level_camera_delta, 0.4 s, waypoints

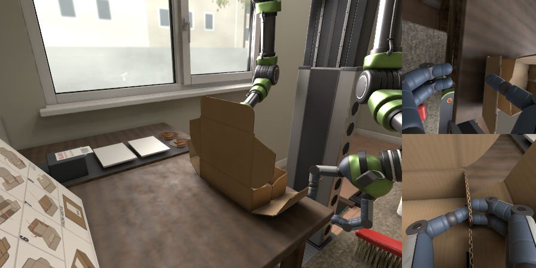R 28 367 715, -72 50 -47, -58 -7 81, 0, tips 0 -6 129, 12 8 130, -12 8 128. L 255 317 389, -59 80 9, -51 -47 72, 46, tips 0 32 130, 12 -31 130, -12 -31 130. Base. Camera 410, -1 34 94, 100 2 0

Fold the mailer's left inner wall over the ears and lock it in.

R499500499499500502500t500513491i500483486m500487493 L493520515500499500501t500500500i500500500m500500500 B500500500
